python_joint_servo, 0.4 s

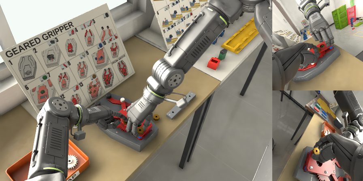R joints 126 26 -144 118 117 -9 -10, 439 -43 76, 0 0 -100, 32 95 0, 16, tips 12 25 104, 20 54 105, 5 53 105, -8 33 50, -18 33 45. L joints 80 21 -92 64 137 -71 -65, 514 1 65, -32 -17 -93, 14 97 -22, 0, tips 27 -65 79, 24 -92 102, 4 -33 54, -8 -31 50, -19 -31 46. Torso joints 604. Base. Camera 199 316 701, 40 -56 -72, -80 -59 1
right.servo_j([2.193, 0.453, -2.518, 2.058, 2.034, -0.159, -0.178])
right.gripper.move(0.016)
right.move_thumb(0.012, 0.025, 0.104)
right.move_index(0.020, 0.054, 0.105)
right.move_middle(0.005, 0.053, 0.105)
right.move_ring(-0.008, 0.033, 0.050)
right.move_little(-0.018, 0.033, 0.045)
left.servo_j([1.400, 0.375, -1.598, 1.109, 2.392, -1.237, -1.141])
left.gripper.move(0.000)
left.move_thumb(0.027, -0.065, 0.079)
left.move_index(0.024, -0.092, 0.102)
left.move_middle(0.004, -0.033, 0.054)
left.move_ring(-0.008, -0.031, 0.050)
left.move_little(-0.019, -0.031, 0.046)
torso.move(0.604)
base.move(0.000, 0.000, 0.000)

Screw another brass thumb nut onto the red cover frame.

right.servo_j([2.117, 0.548, -2.391, 2.136, 1.169, -0.342, 0.800])
right.gripper.move(0.001)
right.move_thumb(0.014, 0.035, 0.102)
right.move_index(0.019, 0.048, 0.104)
right.move_middle(0.005, 0.050, 0.104)
right.move_ring(-0.008, 0.034, 0.048)
right.move_little(-0.018, 0.034, 0.044)
left.servo_j([1.401, 0.373, -1.608, 1.111, 2.380, -1.232, -1.135])
left.move_index(0.020, -0.078, 0.105)
left.move_ring(-0.008, -0.032, 0.049)
left.move_little(-0.018, -0.031, 0.046)
